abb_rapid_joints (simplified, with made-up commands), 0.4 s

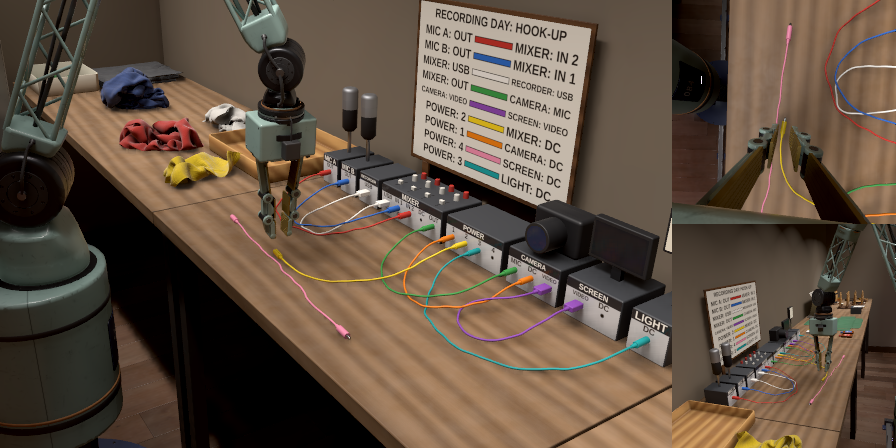R joints 10 17 138 12 28 -118, 492 -50 77, -1 10 -99, 99 12 0, 23. Torso joints 21. Base. Camera 106 -1404 686, 33 86 -40, 94 -35 1
MoveAbsJ [10.3,16.7,137.8,12.2,27.8,-117.9], v10, fine, tool0;
g_MoveTo 22.7;
Set_torso [21.2];
Set_base [0.0,0.0,0.0];

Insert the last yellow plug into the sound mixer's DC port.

MoveAbsJ [10.8,20.5,138.9,14.9,23.1,-119.6], v100, fine, tool0;
